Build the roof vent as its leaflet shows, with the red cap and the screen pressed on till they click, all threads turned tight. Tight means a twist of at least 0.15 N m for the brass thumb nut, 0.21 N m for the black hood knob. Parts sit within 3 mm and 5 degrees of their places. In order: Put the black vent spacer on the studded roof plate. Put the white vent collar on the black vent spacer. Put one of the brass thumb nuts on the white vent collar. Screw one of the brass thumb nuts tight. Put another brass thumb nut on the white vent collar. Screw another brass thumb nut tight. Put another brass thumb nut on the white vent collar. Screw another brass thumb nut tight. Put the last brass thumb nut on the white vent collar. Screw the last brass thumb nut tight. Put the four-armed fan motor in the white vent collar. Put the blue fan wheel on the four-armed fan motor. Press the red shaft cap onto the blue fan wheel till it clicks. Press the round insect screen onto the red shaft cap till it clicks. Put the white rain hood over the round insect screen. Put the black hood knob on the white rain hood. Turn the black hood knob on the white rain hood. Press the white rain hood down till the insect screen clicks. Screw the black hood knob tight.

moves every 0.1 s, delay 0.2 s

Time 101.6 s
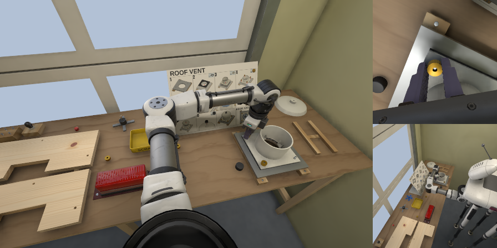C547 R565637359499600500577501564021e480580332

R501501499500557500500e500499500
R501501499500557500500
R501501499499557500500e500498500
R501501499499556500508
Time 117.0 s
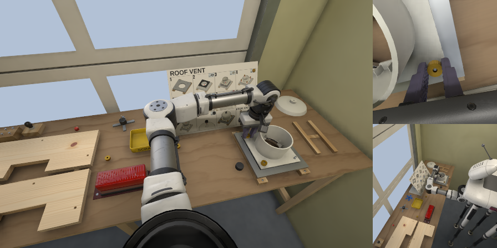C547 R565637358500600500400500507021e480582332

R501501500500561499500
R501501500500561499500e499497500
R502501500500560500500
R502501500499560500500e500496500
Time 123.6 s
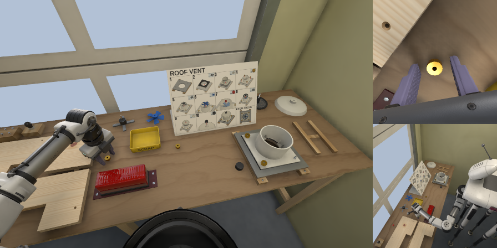C547 R415647335500600500542500591036e407582245

hold
hold
hold
R502481501501496500490
R506462502503490499500
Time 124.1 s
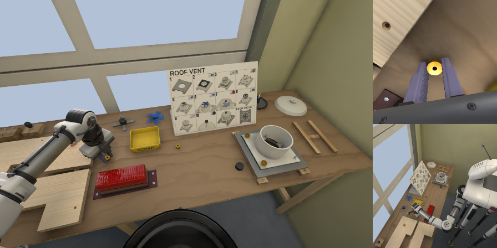C547 R415647335500600500542500591021e407582245

R519452505506479498500
R534454507508470497500e499484497
R548465510509466496500e500488500
R557478512509466494500e500494507
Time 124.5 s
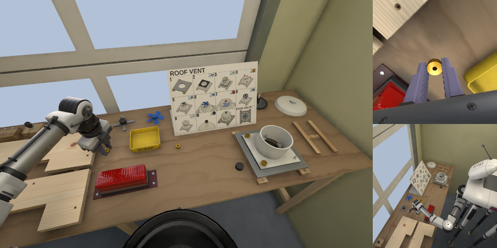C547 R423630337501600508515492599021e407577244

R562488512509467493500
R563491513509467492500
R564493513509467490500e501505524
R564493512509467489500e502503529
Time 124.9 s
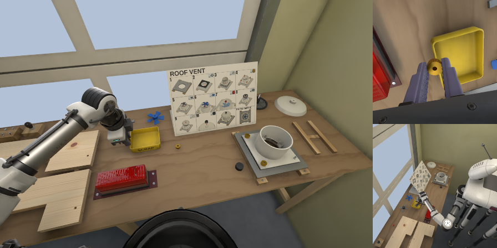C547 R448623342501597523466479592021e407576249

R563492512509468488500e505503535
R563492512508469487500
R563492512508470486500
R564492512507472486500
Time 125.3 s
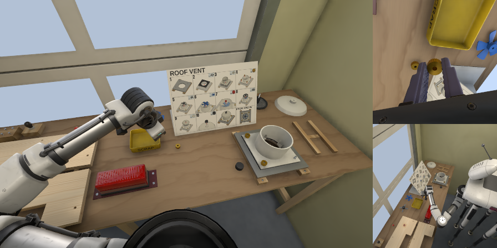C547 R475619348503593536425478563021e409576264

R563492512507475487500e522502556
R563492512506477488500e529499560
R563493510501477488500e537498563
R563494509496477488500e544499563
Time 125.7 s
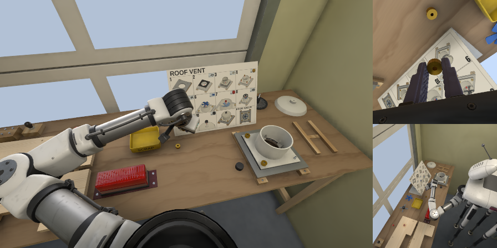C547 R502616353504588547405489529021e419578288

R563494508493475488500e551497560
R563494508491473488500e557498555
R563494508489470488500e562499549
R563494507489468488500
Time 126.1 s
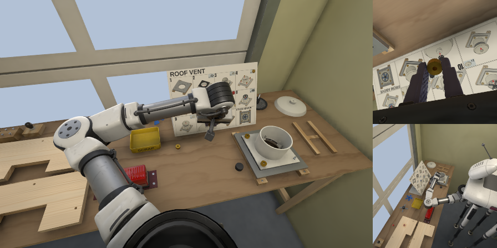C547 R529614357503591541401507493021e440578314

R563494507489467489500e564498535
R562494507489466490500
R562493507489464491500
R563493507489464492500
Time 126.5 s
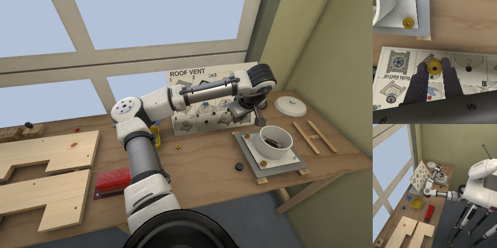C547 R555611360502596526418517445021e468576329

R563493508490465494500
R563495508490466496500
R561501507490465497500
R556509507491467498500
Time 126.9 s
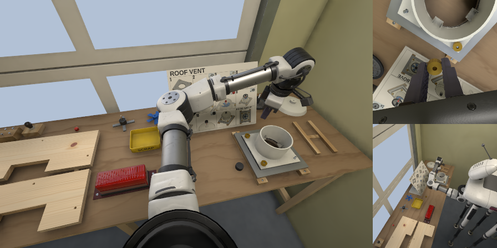C547 R582608363501599511458510410021e499576334

R537519505494476499500
R517525503497486500500
R504520502499493500500
R501509501
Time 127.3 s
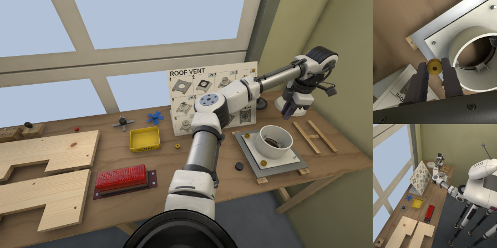C547 R599615365500600500493500400021e518578332

Re492479501
R500501500
Re492478501
Re492478501
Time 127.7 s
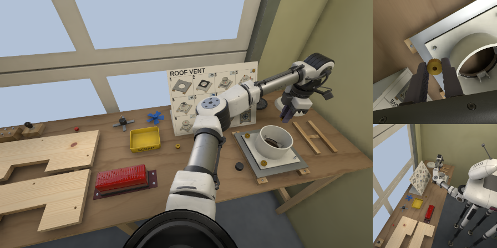C547 R599617365500600500495500400021e519580331

Re494481502
hold
R499500501
R499513500e497504501
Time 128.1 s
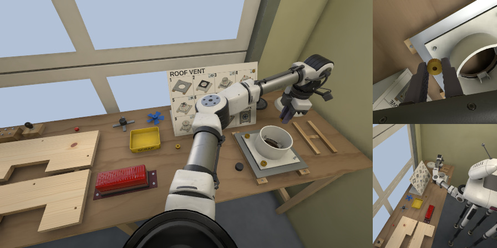C547 R599618365500600500495500400021e517576332

R499523501501500500500
R499527501
R499525500
R500522500
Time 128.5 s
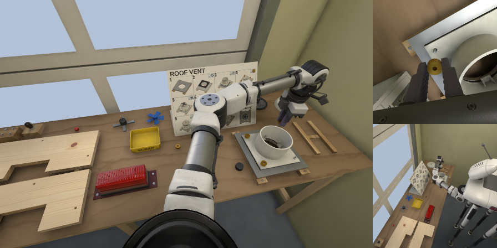C547 R599626366500600501495501400021e516579332

R500518500
R500510500
hold
R500500500
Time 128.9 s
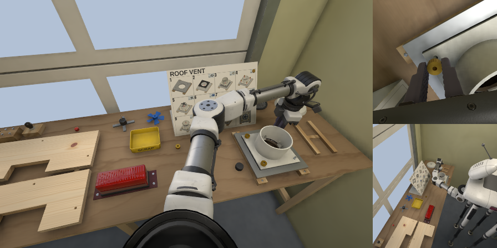C547 R599633366500600501495501400021e516583332

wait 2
R500502500
R500504500
R500505500
R500504500
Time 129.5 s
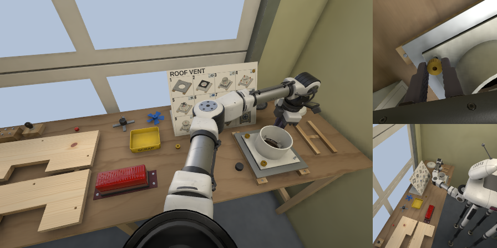C547 R599634366500600501495501400021e516584332

R500503500
R500503500
R500504500
R500504500
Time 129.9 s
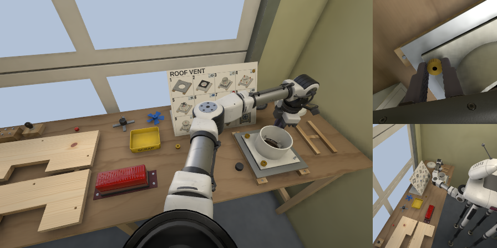C547 R599636366500600501495501400021e516585332

R500504500
R500505499
R500500500
hold
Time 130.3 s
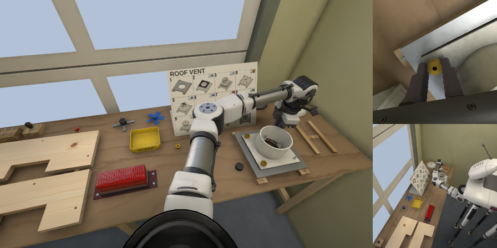C547 R599636366500600501495501400021e516585332

hold
hold
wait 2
R500500500500524501500
R500500500500549501500e500497500
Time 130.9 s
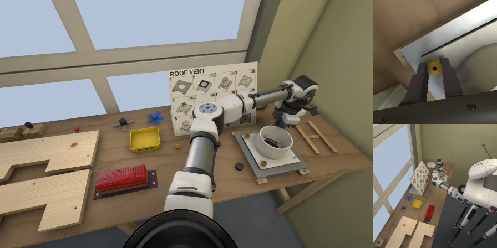C547 R599636366500600501495501400021e516585332

R500500500500559501500
R500500500499560501500e500495500
R500500500499560501500
R500500500499560501500e501495500
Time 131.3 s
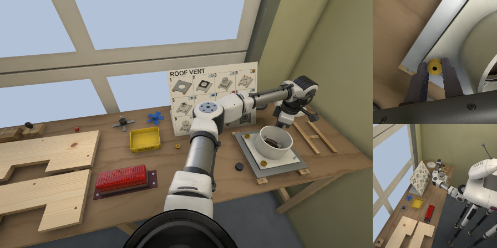C547 R599636366500600501434501425021e516584332

R500500500499560501500
R500500500499560501500
R500500500499560501500e500496499
R500500500500560501500
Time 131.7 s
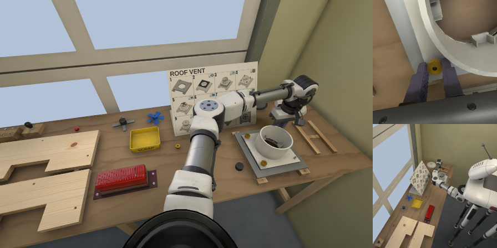C547 R599636366500600500400500503021e516583332

R500501500500560501500
R500501500500560501500e502498500
R500501499500560501500
R500501499500560501500e500495500
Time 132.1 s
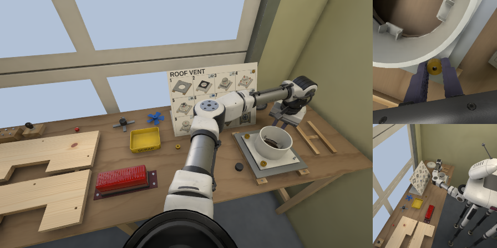C547 R599637366500600500438500579021e516582332

R500501499500560501500
R500501500500560501500
R500501500500560501500e501496500
R500501499500560501500
